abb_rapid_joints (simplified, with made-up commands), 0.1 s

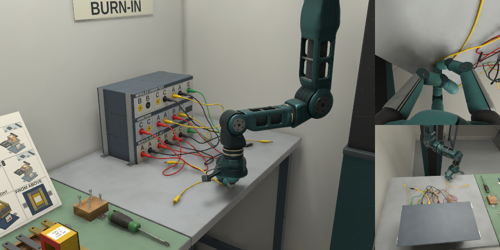R joints -54 -10 100 7 -88 108, 256 136 860, 32 -44 -84, 49 -68 55, 11, tips 0 30 106, 6 3 147, -5 3 146. Torso joints 836. Base. Camera -256 1079 1441, 55 -77 -34, -82 -58 -1
MoveAbsJ [-54.2,-10.4,100.1,6.6,-87.6,107.9], v10, fine, tool0;
g_MoveTo 11.3;
Set_thumb [0.0,29.6,106.0];
Set_index [5.5,3.2,146.7];
Set_middle [-5.1,2.9,146.1];
Set_torso [835.6];
Set_base [0.0,0.0,0.0];

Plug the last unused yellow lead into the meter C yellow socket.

MoveAbsJ [-57.2,-7.6,97.5,6.2,-86.9,115.9], v150, fine, tool0;
g_MoveTo 19.2;
Set_thumb [0.0,29.5,106.1];
Set_index [-10.4,-5.9,134.3];
Set_middle [10.5,-6.0,134.0];
Set_base [0.2,0.0,0.0];
